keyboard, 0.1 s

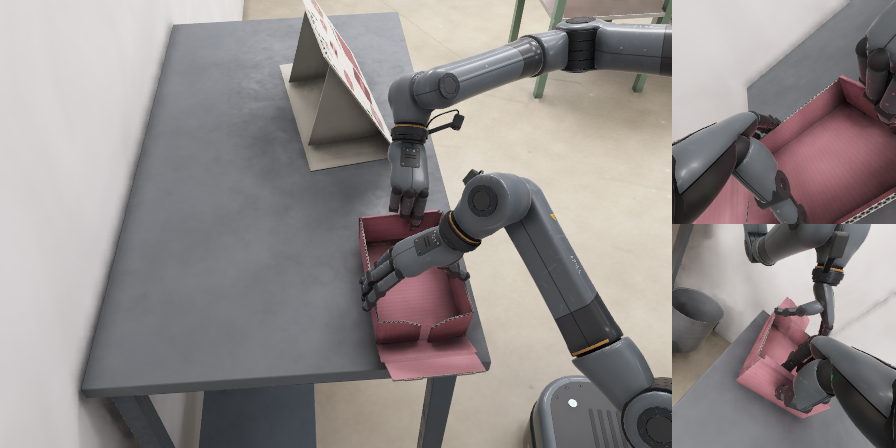R 106 796 769, -12 98 -18, -3 -18 -98, 0, tips 17 41 122, 25 60 124, 6 45 64, -14 43 56. L 101 784 609, 4 100 1, 99 -4 10, 96, tips 17 33 111, 31 -124 114, 6 -125 120, -20 -127 112. Base. Camera 845, -2 72 69, 100 3 0

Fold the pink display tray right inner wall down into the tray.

R> f4 l1 thumb 0 -2 1 index 0 2 1
